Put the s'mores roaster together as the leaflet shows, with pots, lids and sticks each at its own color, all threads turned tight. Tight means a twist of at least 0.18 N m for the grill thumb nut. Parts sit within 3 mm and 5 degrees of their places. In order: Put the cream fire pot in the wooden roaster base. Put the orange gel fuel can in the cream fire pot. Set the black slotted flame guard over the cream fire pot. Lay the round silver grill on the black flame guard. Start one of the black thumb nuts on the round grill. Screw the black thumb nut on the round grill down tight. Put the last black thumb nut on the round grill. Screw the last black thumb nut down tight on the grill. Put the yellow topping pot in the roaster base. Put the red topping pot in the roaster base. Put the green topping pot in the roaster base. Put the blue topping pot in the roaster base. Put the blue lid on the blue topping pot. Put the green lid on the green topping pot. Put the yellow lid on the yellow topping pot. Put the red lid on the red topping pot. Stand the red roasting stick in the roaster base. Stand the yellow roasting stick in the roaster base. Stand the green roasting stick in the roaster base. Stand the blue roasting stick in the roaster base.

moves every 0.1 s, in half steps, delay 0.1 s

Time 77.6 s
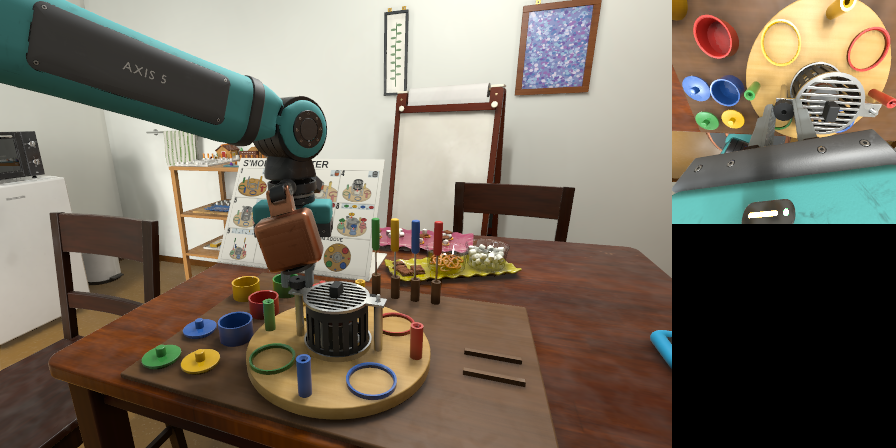C515 R489559383500600500599500483025

R500502498500576500500
hold
hold
hold
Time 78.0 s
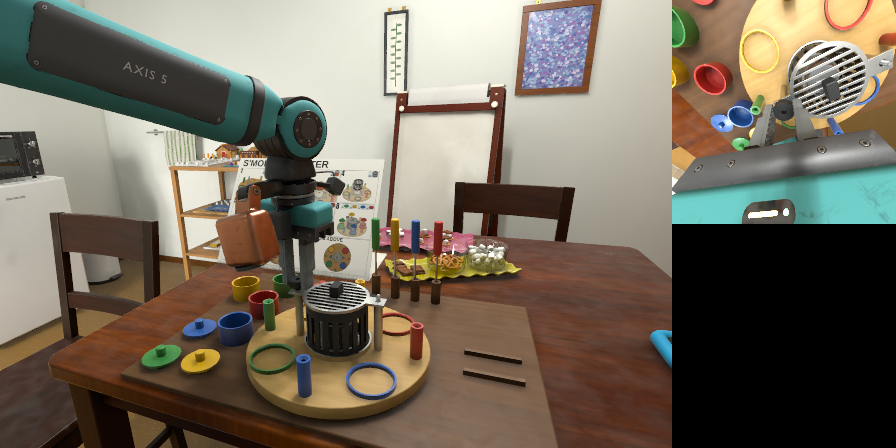C515 R489559383500600500583500444025

hold
R500502498500500500510
R500502498500500500507
hold
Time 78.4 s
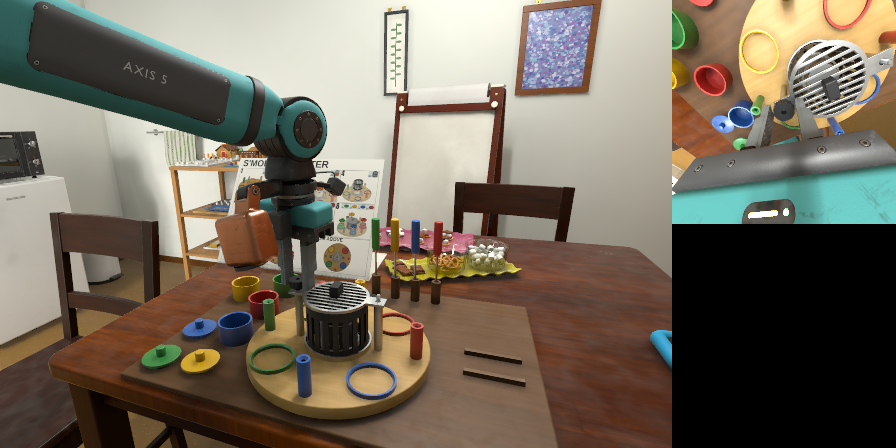C515 R489560383500600500582500443034

hold
R498496498500496500500
R498496498500478500500
R498498498500454500500
R498498500500416500500
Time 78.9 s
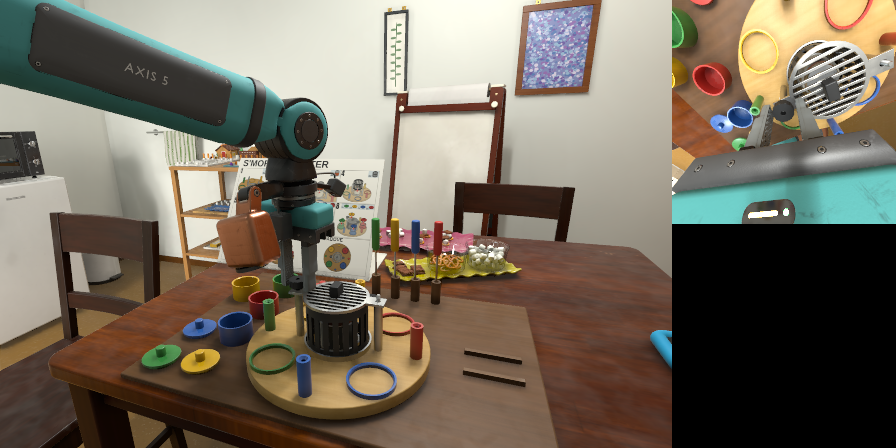C515 R490560383500600500586500448032

R498498500500384500500
R498498500500364500500
R498498498500354500500
R498498498500352498500
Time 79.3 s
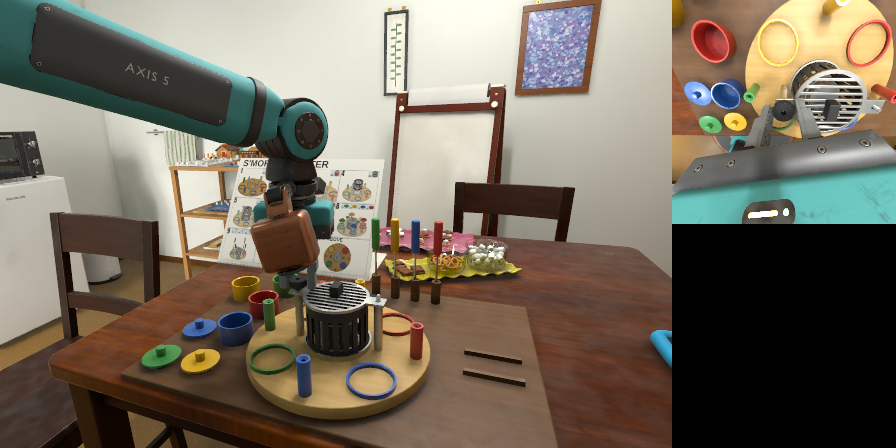C515 R489560383500600500600500507032

R498498498500350498500
R498498498500350498500
R498498500500350500500
R500498500500350500500
